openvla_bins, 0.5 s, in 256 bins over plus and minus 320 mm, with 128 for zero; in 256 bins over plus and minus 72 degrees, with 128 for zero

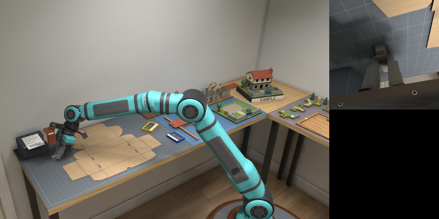R -512 220 1521, -43 89 15, 59 40 -71, 13. Base. Camera 942, 3 -88 -47

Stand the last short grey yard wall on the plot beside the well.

138 116 127 128 130 129 16 128 128 128
